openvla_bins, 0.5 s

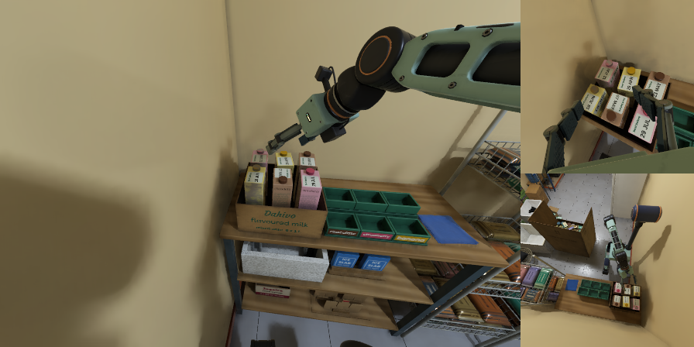R 76 -79 503, -36 25 90, 86 -28 43, 100. Base. Head 4 35. Camera 552, 0 -81 -58

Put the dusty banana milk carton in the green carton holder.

119 142 143 132 67 89 185 128 128 128 128 128
